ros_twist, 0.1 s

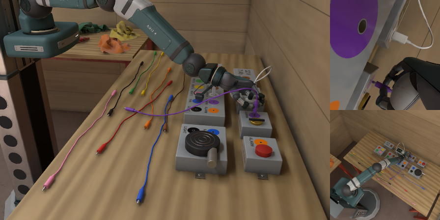R 864 -299 75, 50 -78 -38, 85 53 2, 0, tips 18 37 106, 19 58 108, 6 45 63. Base. Camera 689 -1125 481, -11 88 -46, 99 12 0

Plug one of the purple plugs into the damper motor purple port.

twist: {linear: {x: 0.001, y: 0.002, z: -0.020}, angular: {x: 0.00, y: -0.01, z: 0.03}}
gripper: {position: 0.000}
thumb: {thumb_x: 0.000, thumb_y: 0.000, thumb_z: 0.000}
index: {index_x: 0.000, index_y: 0.000, index_z: 0.000}
middle: {middle_x: 0.000, middle_y: 0.000, middle_z: 0.000}
cmd_vel: {linear: {x: 0.000, y: 0.000}, angular: {z: 0.00}}
